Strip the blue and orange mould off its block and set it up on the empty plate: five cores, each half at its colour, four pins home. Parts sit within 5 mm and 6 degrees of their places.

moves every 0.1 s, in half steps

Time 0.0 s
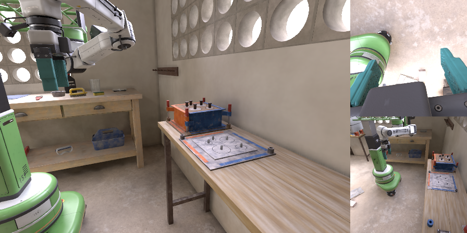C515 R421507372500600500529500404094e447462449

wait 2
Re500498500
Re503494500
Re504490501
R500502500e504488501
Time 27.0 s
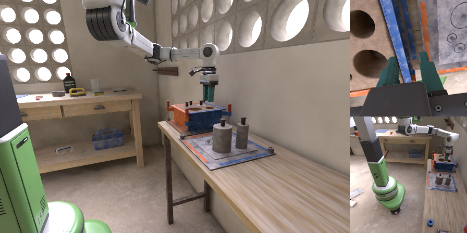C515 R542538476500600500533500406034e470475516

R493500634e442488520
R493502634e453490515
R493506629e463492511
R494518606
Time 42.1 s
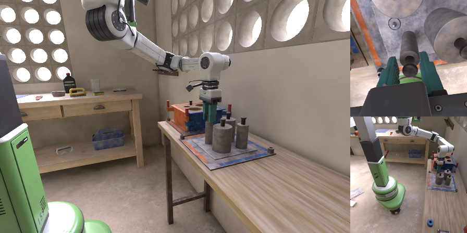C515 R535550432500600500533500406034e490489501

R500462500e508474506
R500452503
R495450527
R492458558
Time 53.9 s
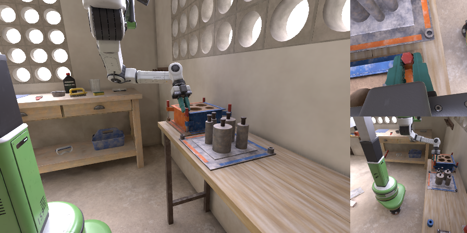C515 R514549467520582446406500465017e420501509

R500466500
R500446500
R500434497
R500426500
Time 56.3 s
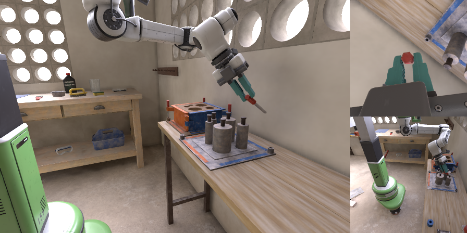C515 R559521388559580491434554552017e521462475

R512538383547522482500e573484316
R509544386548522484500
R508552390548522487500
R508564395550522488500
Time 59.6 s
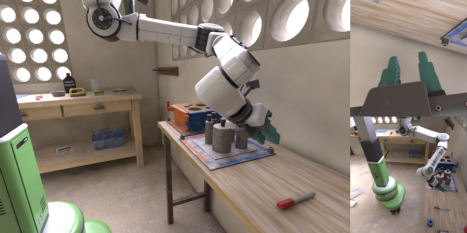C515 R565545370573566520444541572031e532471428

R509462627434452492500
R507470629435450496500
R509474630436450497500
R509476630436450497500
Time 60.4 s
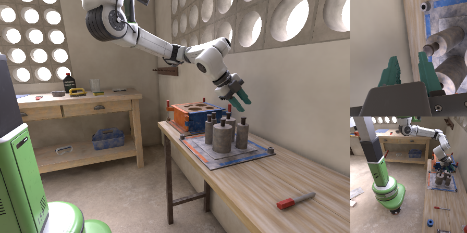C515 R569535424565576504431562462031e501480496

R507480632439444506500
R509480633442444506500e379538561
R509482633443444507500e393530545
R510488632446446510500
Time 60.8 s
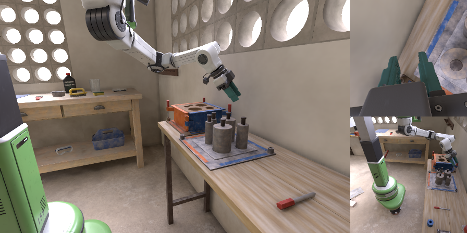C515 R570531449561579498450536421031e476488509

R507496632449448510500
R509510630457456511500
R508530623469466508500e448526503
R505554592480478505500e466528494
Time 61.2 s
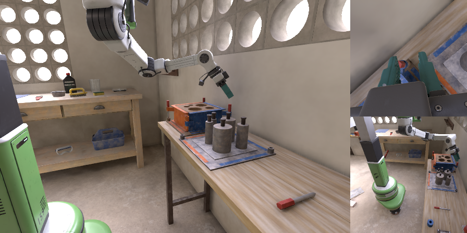C515 R572535479557582491480503402031e462494512

R503570558489488503500e479534487
R502564526
R500548508
R499532499
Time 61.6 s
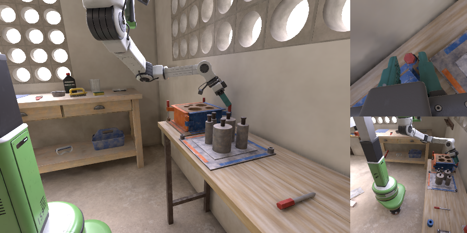C515 R572547484557582490483500401031e459501509

R500522497
hold
R500504500
hold
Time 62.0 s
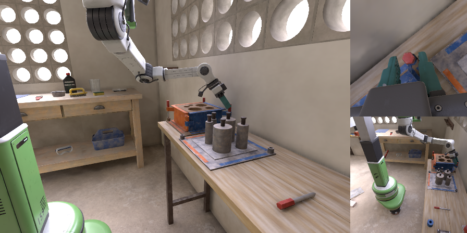C515 R572549484557582490483500401031e458502508

hold
hold
R499498499500500500469
hold
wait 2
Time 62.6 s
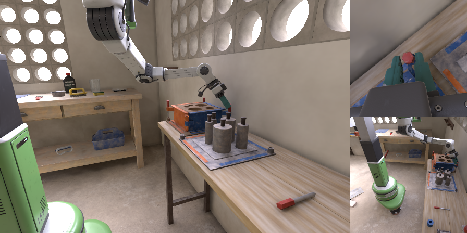C515 R572549484557582490483500401017e458502508

hold
hold
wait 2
R500484500
R500468500
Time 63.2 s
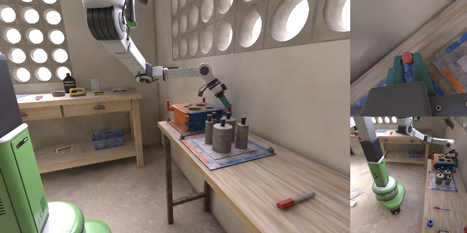C515 R572548484557582490483500401017e458502508

R500446500
R500432500e507464519
R500424500e508458520
R500424500e510458519
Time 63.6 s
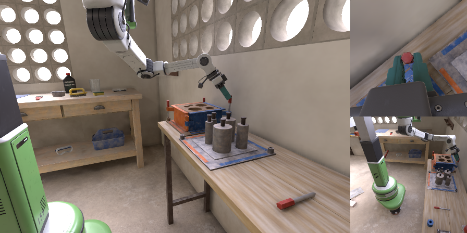C515 R572535484557582490483500401017e460495512

R501426499
R500430494
R496444473501502499500
R494464445506506497500
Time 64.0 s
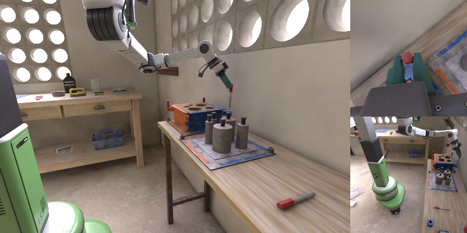C515 R572521482557582490483500401017e462488514

R492490411514516497500e528486498
R488508387524526493500e540486492
R487518374536538491500e554482487
R487522371547550488500
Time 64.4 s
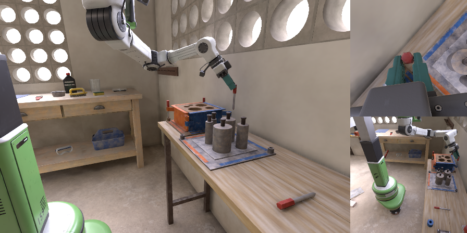C515 R570521460559581494466518408017e470485513

R487522371555556488500
R487522371560558490500
R487522371562558493500e620454443
R487522371562558496500e627452425
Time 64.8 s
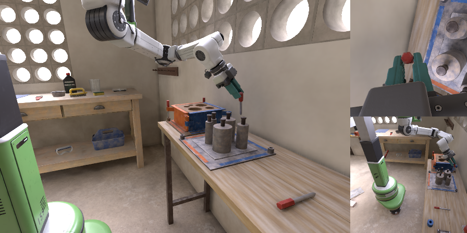C515 R568527433564577502437554445017e491478505

R485522372562558496500e629452401
R487526374564556497500e627456378
R487528374565554498500e619462358
R487530374566554500500e603470342
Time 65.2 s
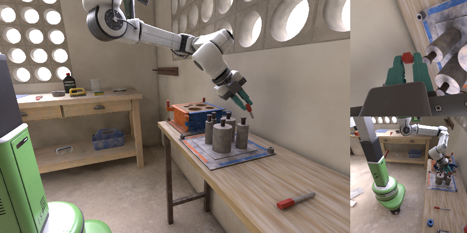C515 R565532406568572510427568504017e517469480

R487534374566554503500e584478330
R488540375566552503500e564486322
R485546378568550504500
R485552381569550506500
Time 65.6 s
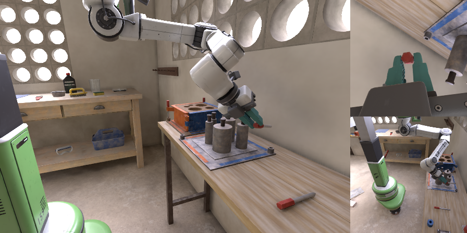C515 R563541380572567518438550561017e532466443

R487560385566546508500
R486572394562542510500
R488588409551534509500
R490598426538526508500e463560386
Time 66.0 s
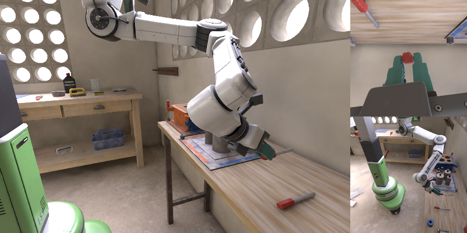C515 R560556358575562526460511591017e530473410

R494594453523516503500
R496578476510508502500
R499560493
R500540497
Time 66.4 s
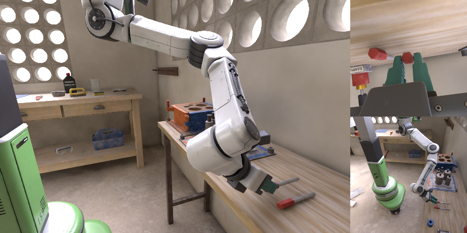C515 R560573351575560527467500594017e523484399

R499520499
R497506500500500500500
hold
hold
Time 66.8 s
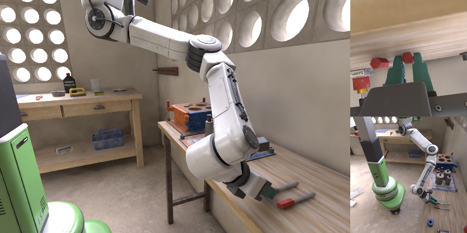C515 R559576351576560527467500594017e522486398

R499502501499500501514
hold
hold
hold
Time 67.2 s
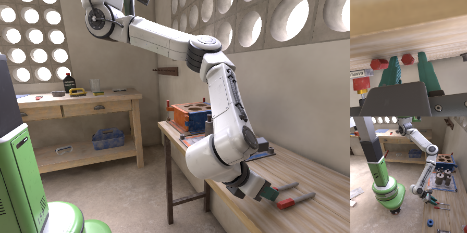C515 R559576351575560526467500594031e522486398

hold
hold
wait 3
Re498512510
Re498524518
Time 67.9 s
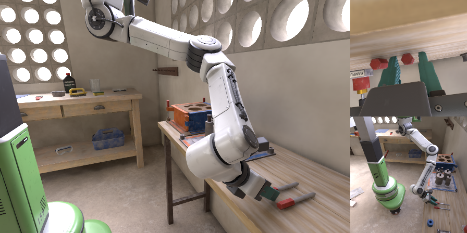C515 R559576351575560526467500594031e522487399

R500492500e500520520
R500474500e507498516
R501446501e517470514
R500416508497500500500e529438522
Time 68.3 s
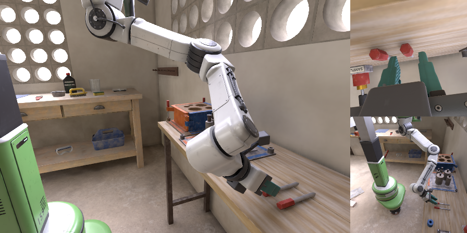C515 R559571351575560526467500594031e524487403

R502394523494498500500e536420540
R505386543489496500500
R509394564482494501500
R510410585476490504500
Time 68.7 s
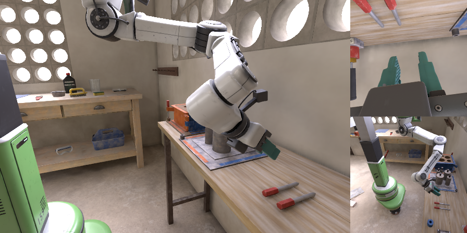C515 R560551357575562524465506594031e531470417

R512428602470488504500
R512446613466486505500
R513462618462486506500
R513474620460484508500
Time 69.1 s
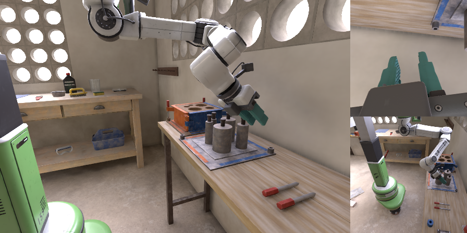C515 R563536382570570513456529585031e531462451

R513482623460482508500
R512492625460482511500
R510498626460482511500
R508502626462482512500
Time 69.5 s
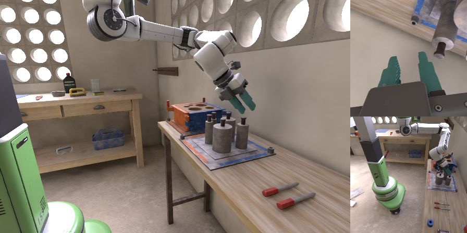C515 R565534408564577500443548567031e514462486

R502504626463482513500
R491504626464480515500
R478504624463480516500
R465504622464480518500e357524579
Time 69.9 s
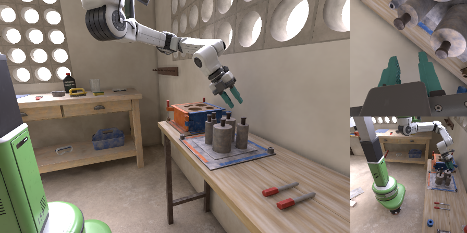C515 R563535435557581487429556544031e488463509

R455504621466478519500e346552565
R446504614466478519500e352550545
R437504611467480521500e364528531
R430504609468480522500
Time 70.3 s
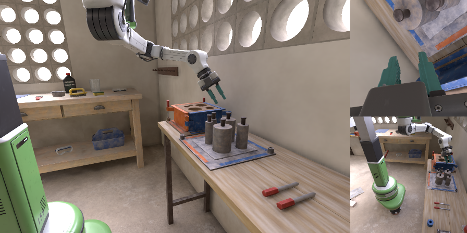C515 R554535456549584476418554521031e457471520

R425506603470478523500
R420504599470478526500
R415504596470480526500e404512495
R409502593471480528500
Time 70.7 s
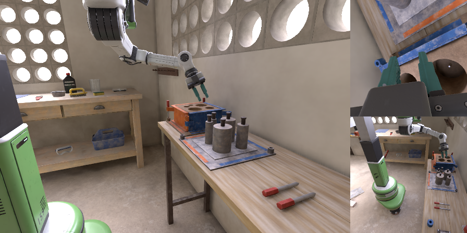C515 R535536481538585463408538494031e434475521

R406502590474478528500
R405502586475480529500e435494490
R404504584478482526500e444488490
R402502586483484525500e445486489
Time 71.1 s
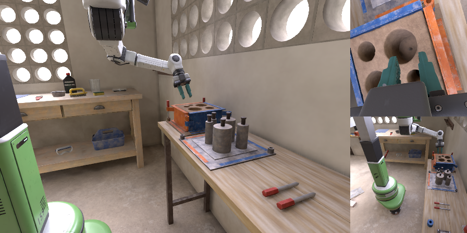C515 R518537497528584453405519476031e418474518

R402504586485486522500e454488489
R404506587488490517500e459488489
R412514579494494511500e465494489
R431526564498498507500e478506491
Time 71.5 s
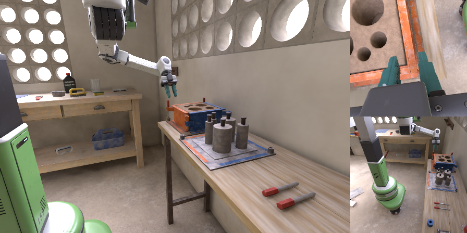C515 R495538518521582447406502466031e409472516

R454536542499498504500e492514494
R478540521
R494538506
R500530500
